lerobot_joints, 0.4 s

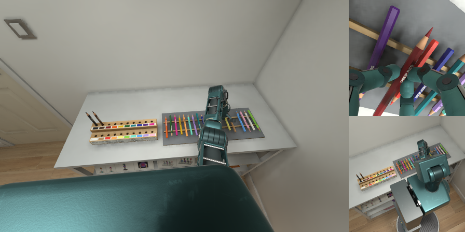R joints -70 55 41 -29 -85 -110, 313 528 53, -15 0 -99, -99 1 15, 8, tips 0 -19 151, 7 4 152, -8 4 151. Torso joints 569. Base. Head 85 52. Camera 37 75 717, 5 61 -79, 100 -9 0
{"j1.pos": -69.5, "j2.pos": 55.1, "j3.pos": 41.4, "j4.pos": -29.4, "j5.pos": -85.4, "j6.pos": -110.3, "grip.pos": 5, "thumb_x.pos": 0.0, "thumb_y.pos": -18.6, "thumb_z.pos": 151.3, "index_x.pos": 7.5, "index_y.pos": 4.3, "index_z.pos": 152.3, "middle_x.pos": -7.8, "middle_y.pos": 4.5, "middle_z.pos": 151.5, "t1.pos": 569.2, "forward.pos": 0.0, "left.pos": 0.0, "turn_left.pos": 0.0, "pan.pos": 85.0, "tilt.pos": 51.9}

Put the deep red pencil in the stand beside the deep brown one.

{"j1.pos": -70.0, "j2.pos": 54.0, "j3.pos": 49.6, "j4.pos": -9.4, "j5.pos": -101.7, "j6.pos": -97.3, "grip.pos": 0, "thumb_x.pos": 0.0, "thumb_y.pos": -12.1, "thumb_z.pos": 148.9, "index_x.pos": 4.4, "index_y.pos": 2.6, "index_z.pos": 150.5, "middle_x.pos": -5.4, "middle_y.pos": 3.0, "middle_z.pos": 150.3, "t1.pos": 569.2, "forward.pos": 0.0, "left.pos": 0.0, "turn_left.pos": 0.0, "pan.pos": 84.9, "tilt.pos": 52.0}
